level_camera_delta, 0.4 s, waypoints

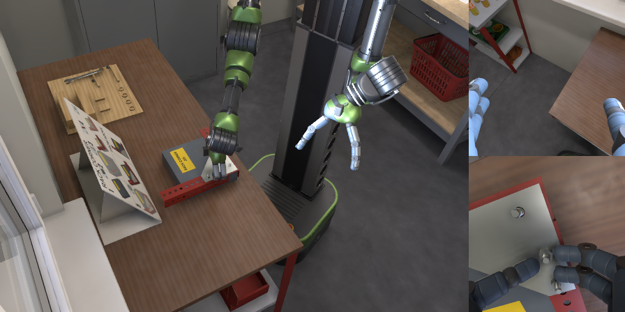R -10 1166 971, 0 100 -1, 26 -1 -96, 13, tips 0 -16 129, 12 16 131, -12 13 130. L 271 817 752, -27 77 -59, -85 11 52, 126, tips 0 75 145, 12 -74 147, -12 -74 147. Base. Camera 1229, 3 74 67, 100 -4 0

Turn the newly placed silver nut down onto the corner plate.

R504500497500392501502t500499500i500499500m500502501 L499500500 B500500500
